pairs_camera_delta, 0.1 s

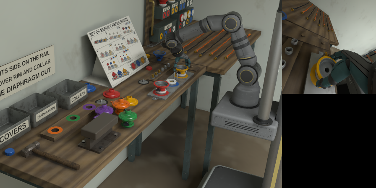R 216 -138 2197, -12 84 53, 86 -17 48, 66, tips 13 0 104, 19 81 105, 5 75 105. Base. Camera 850, 4 -90 -42

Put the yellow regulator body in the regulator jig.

position x=+1 y=-2 z=+0 rotation rx=+0.0 ry=-0.1 rz=-0.1 grip=+1 thumb thumb_x=+0 thumb_y=-1 thumb_z=+0 index index_x=+0 index_y=+1 index_z=+0 middle middle_x=+0 middle_y=+1 middle_z=+0 | base forward=+0 left=+0 turn_left=+0.0
